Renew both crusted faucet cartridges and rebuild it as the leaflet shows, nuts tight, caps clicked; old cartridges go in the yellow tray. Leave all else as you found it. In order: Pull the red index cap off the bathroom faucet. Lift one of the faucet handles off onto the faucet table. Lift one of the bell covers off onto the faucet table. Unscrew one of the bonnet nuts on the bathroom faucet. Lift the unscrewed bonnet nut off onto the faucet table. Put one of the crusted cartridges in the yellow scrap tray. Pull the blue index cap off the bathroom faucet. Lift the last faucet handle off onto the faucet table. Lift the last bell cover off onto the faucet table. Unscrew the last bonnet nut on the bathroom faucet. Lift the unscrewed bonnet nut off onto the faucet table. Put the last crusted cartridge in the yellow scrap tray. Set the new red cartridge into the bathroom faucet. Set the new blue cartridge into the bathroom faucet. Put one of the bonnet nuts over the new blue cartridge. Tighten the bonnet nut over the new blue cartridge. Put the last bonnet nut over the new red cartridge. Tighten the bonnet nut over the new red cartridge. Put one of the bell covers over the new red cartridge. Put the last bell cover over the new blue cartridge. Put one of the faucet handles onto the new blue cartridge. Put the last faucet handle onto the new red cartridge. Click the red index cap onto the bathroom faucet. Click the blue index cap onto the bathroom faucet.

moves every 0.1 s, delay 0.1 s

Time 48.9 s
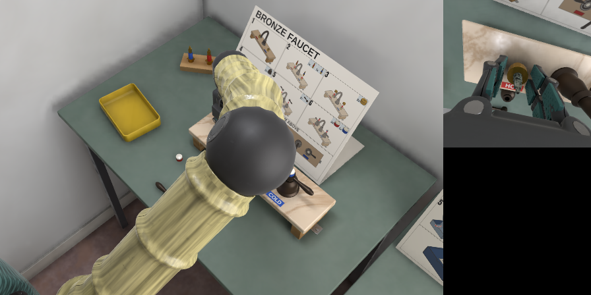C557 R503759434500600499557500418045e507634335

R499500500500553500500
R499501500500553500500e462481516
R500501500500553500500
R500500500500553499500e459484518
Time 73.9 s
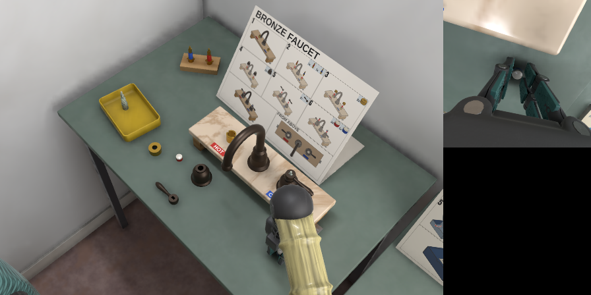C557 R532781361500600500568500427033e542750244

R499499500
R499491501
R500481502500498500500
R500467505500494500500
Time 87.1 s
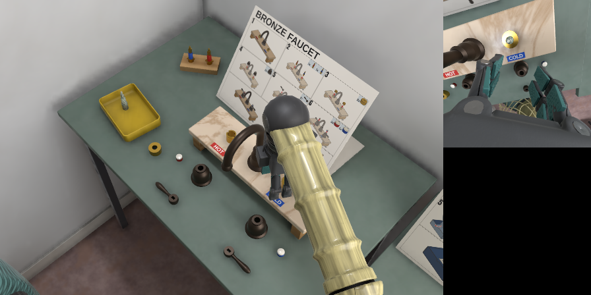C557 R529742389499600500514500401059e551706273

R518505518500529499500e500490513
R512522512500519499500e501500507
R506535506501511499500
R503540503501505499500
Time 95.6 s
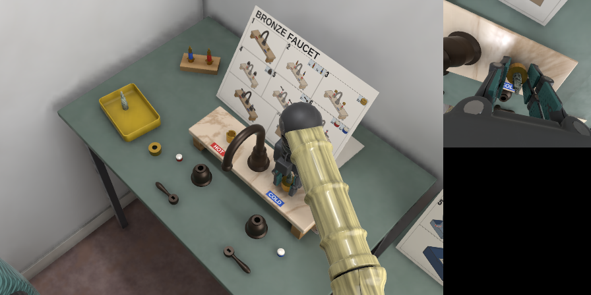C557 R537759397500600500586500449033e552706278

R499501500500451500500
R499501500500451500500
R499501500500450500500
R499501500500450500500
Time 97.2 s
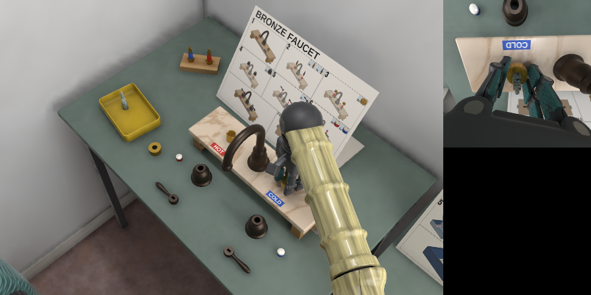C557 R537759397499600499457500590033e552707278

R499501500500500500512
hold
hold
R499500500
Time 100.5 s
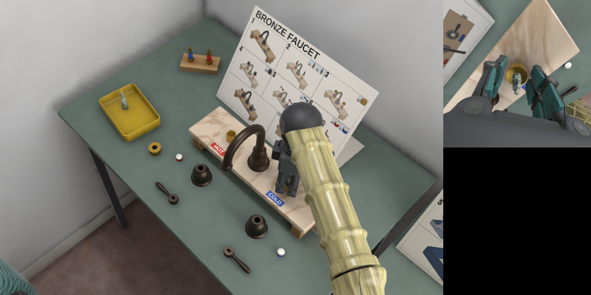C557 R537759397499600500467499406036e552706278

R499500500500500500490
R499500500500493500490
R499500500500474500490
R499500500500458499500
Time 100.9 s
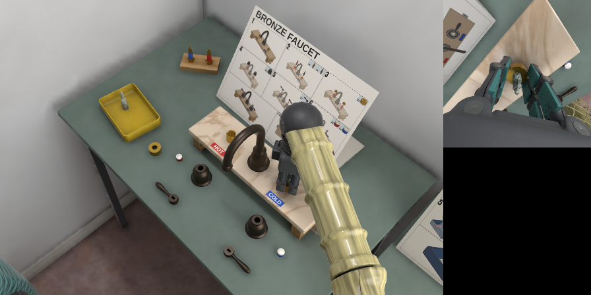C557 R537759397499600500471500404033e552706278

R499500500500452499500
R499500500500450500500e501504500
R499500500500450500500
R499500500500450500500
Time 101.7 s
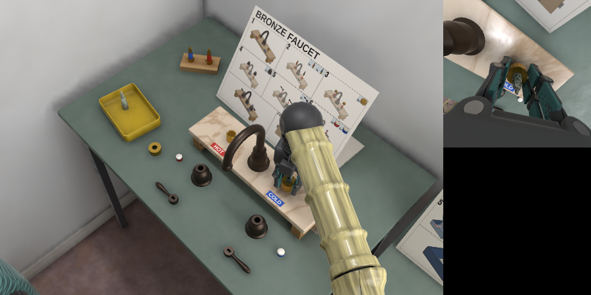C557 R537759397499600500591500459032e552706278

R499500500500450500500
R499500500500450500500e500502501
R499500500500450500500
R499500500500450500500
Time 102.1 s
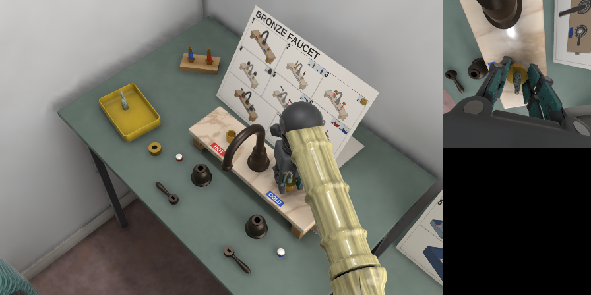C557 R537759397499600499594501533032e552707278

R499500500500451500500
R499500500500451500500
R499500500500450500500
R499500500500450500500
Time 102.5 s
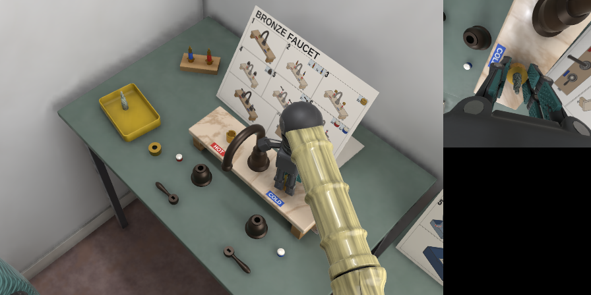C557 R537759397499600499546501589032e552707278

R499500500500450500500e501504499
R499500500500450500500
R499500500500461500500
R499501500500481500500
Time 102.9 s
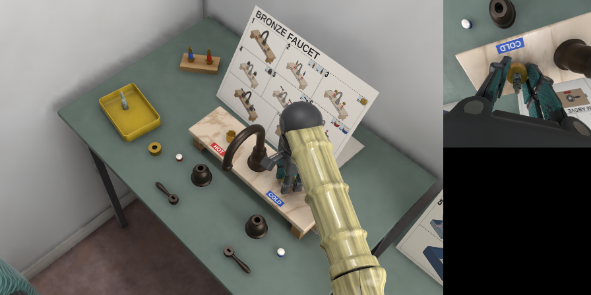C557 R537759397500600499466500594032e552708278

hold
hold
R499501500500500500512
hold
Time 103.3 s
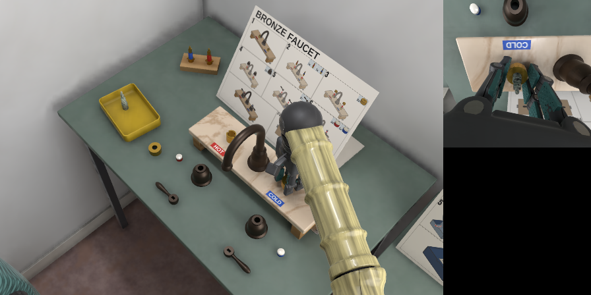C557 R537759397500600499457500590032e552708278

hold
R499500500
R499500500500504500500
R499500500500521500500
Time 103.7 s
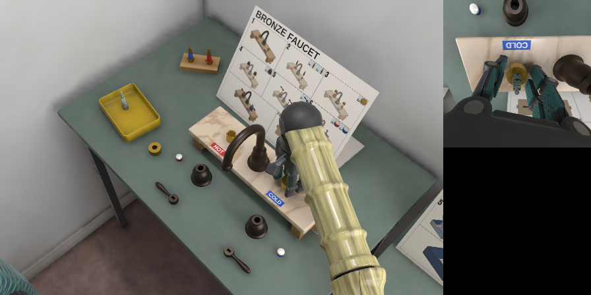C557 R537759397500600499457500590045e552708278

R499501500500540500500
R499501500500548500500
R499500500500550500500
R500500500500550500500
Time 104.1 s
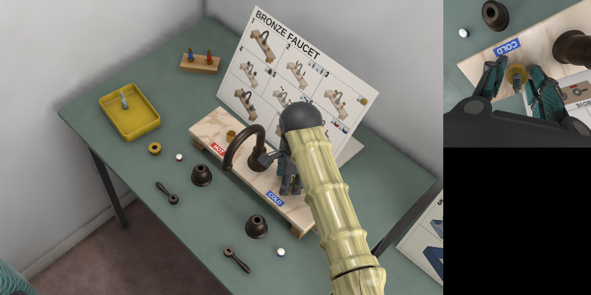C557 R537759397499600499505501600045e552707278

R500500500500550500500
R499501500500550500500e500501500
R499501500500550500500
R499501500500550500500
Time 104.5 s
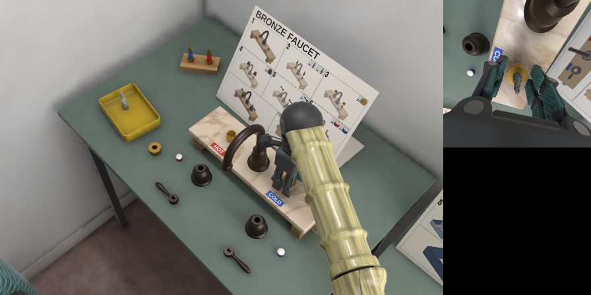C557 R537759397499600500579501561045e552707278

R499500500500549500500
R499500500499549500500
R500500500499550500500
R500501500500550500500e500501501
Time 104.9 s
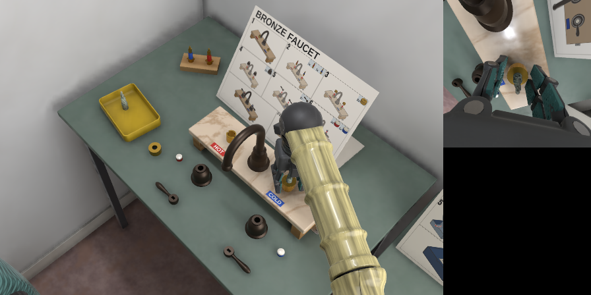C557 R537759397499600500600501500045e552706278

R499501500500550499500
R499501500500550500500
R499499501500549500500
R499500500500549500500
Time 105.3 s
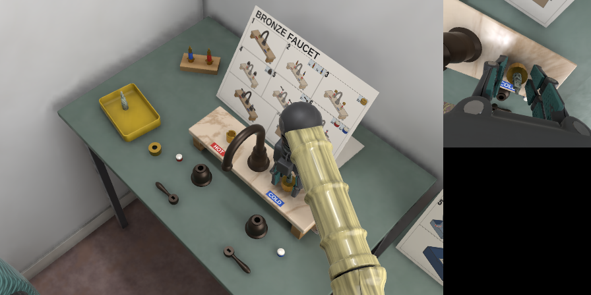C557 R537759397500600500573500431045e552706278

R500501500500550500500
R500500500500550500500e500500500
R499500500500550500500
R499501500500542500500
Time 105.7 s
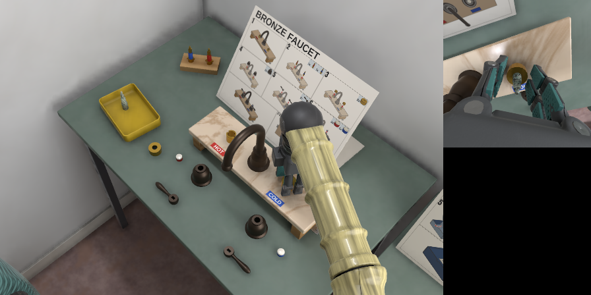C557 R537759397499600499506500400045e552705278

R499500500500523500500
hold
hold
R500501500500499499460
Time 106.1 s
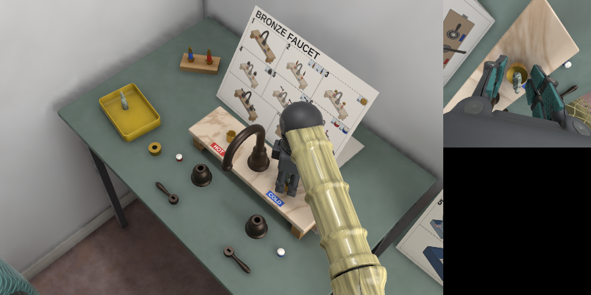C557 R537759397499600500467499406045e552705278

R500501500500500499460
R499501500500500500460
R499501500500500500490
R499501500500498500490
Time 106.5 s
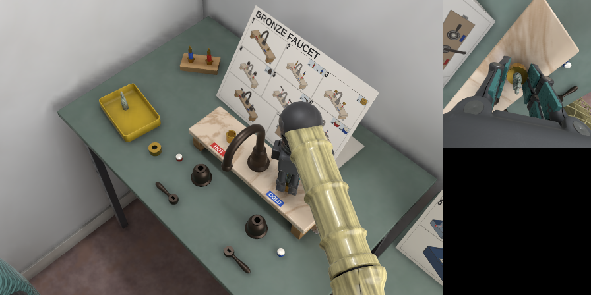C557 R537759397500600500467500406033e552705278

R499500500500483500490
R499500500500463500500
R499500500500453500500e500502502
R499500500500450500500
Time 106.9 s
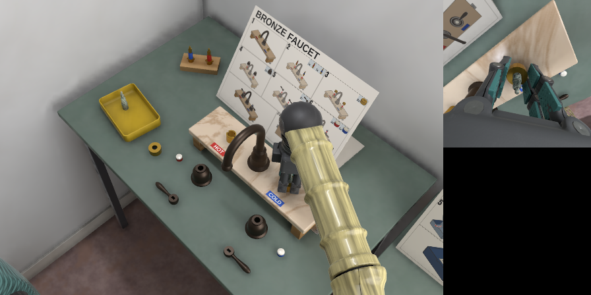C557 R537759397500600500503500400033e552706278

R499500500500450500500
R499500500499450500500
R499500500499450500500
R499500500500450500500
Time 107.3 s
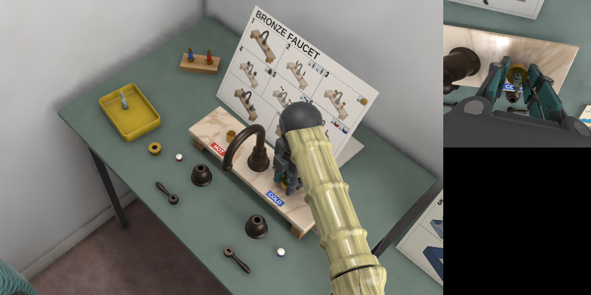C557 R537759397500600500571500430033e552706278

R499500500500450500500e501504500
R499500500499451500500
R499500500500451500500
R499500500500450500500
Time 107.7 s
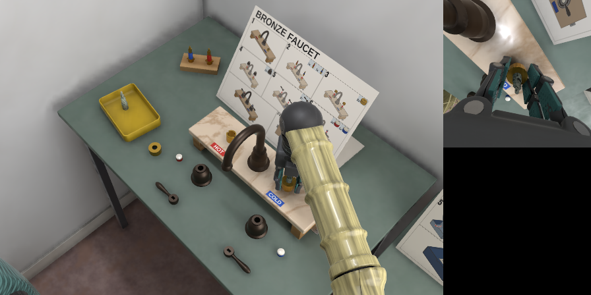C557 R537759397500600499599500488033e552707278

R499500500500450500500
R499500500500450500500
R499500500500450500500
R499500500500450500500
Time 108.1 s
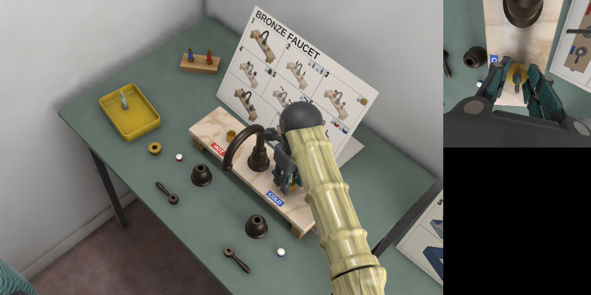C557 R537759397500600499580501559033e552707278

R499500500500450500500
R499500500500450500500e500502502
R499500500500450500500
R499500500500450500500
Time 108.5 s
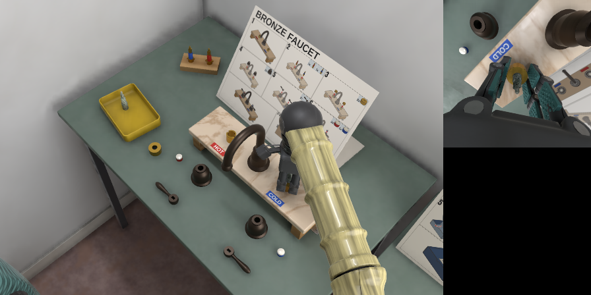C557 R537759397500600499517501598033e552707278

R499500500500455500500
R499501500500473500500
hold
hold
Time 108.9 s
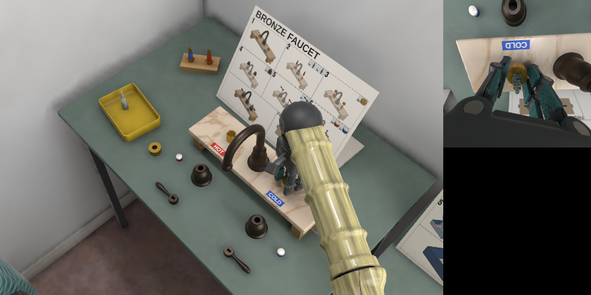C557 R537759397500600499458500591033e552707278

R499501500500500500512
hold
hold
R500500500
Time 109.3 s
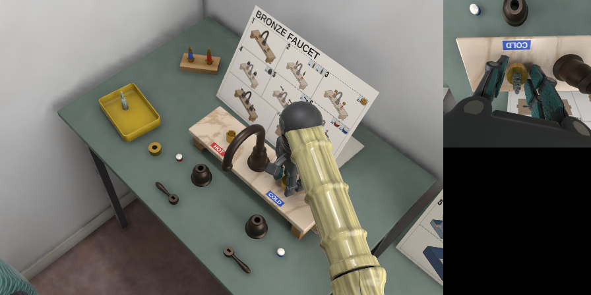C557 R537759397500600499457500590046e552707278

hold
R499500500500513500500
R499500500500534500500
R499501500500546500500
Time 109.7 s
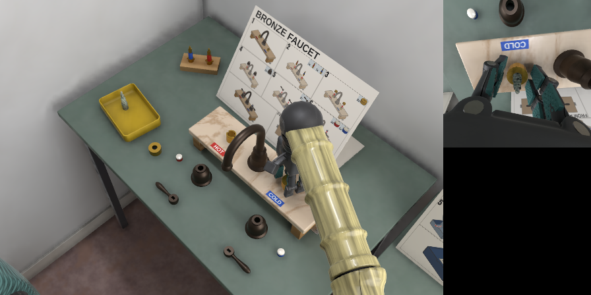C557 R537759397499600500480500598045e552707278

R499501500500549500500e500501501
R499500500500550500500
R500501500500550500500
R500500500500550500500
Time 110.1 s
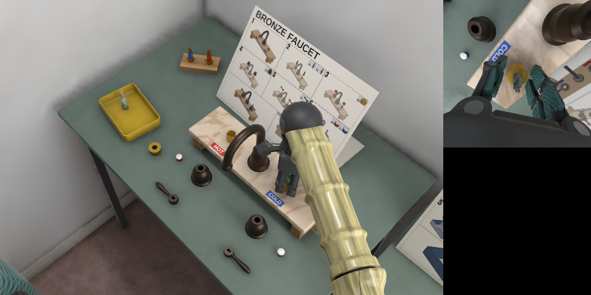C557 R537759397499600500544501590045e552707278

R499500500499550500500
R499500500499550500500
R499501501500550499500e500500502
R499501500500550499500
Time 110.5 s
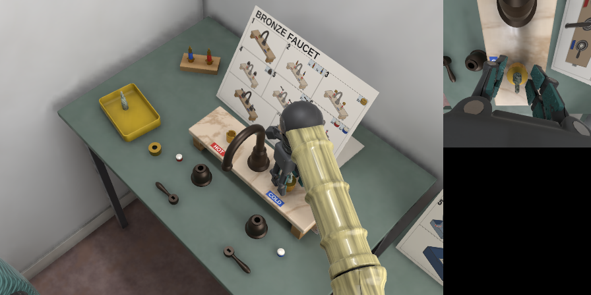C557 R537759397499600499594501535045e552706278

R500501500500549500500
R500500500500549500500
R499500500500550500500
R499500500500550500500
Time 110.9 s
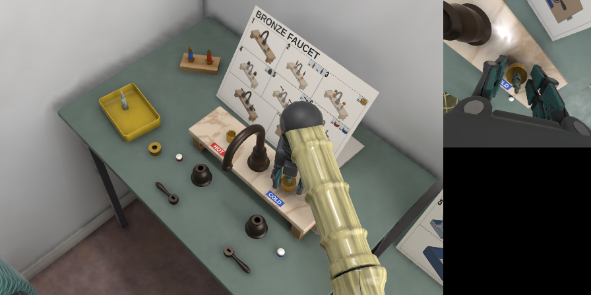C557 R537759397500600499592500461045e552706278

R499500500500550500500e500500501
R499500500500550500500
R499501500500550500500
R499501500500549499500
